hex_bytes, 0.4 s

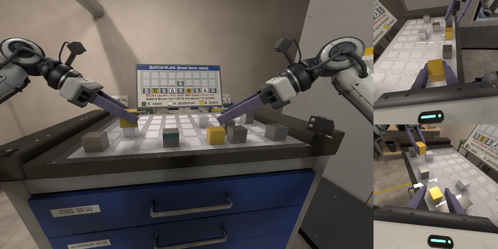R 116 104 381, -75 57 33, 40 0 92, 60. L -172 110 395, 74 62 28, 35 2 -94, 42. Base. Head 2 19. Camera 448, 0 33 95, 100 0 0

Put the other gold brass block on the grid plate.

8008008008008008008776028E48306067E3965BFA800800800800800
